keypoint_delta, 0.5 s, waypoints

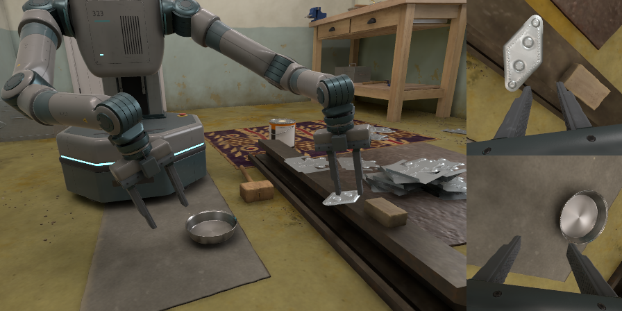R -170 335 647, 25 95 19, 76 -31 58, 80. L 292 328 723, 19 98 -3, 87 -18 -46, 43. Camera 483, -1 30 96, 100 4 0

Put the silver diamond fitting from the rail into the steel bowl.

R500500500 L422527496533485536576465585
